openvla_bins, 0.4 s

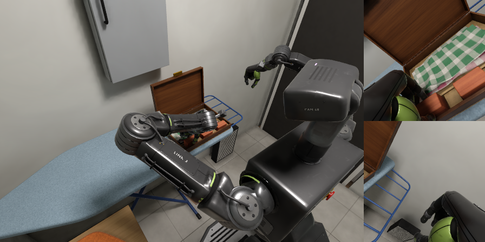R 362 -195 1069, 1 74 67, -58 -54 61, 10, tips 15 29 124, 16 64 125, 7 44 74, -10 40 66, -21 39 59. L 41 81 927, 0 74 68, 58 55 -60, 14, tips 15 -27 124, 15 -66 125, 7 -45 63, -10 -43 56, -22 -42 51. Base. Camera 1626, -1 -74 -67

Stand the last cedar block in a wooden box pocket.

128 128 128 128 128 128 27 128 128 128 128 128 128 128 128 128 128 128 128 128 128 128 127 132 133 128 128 128 0 128 128 128 128 128 128 128 128 128 128 128 128 128 128 128 128 128 128
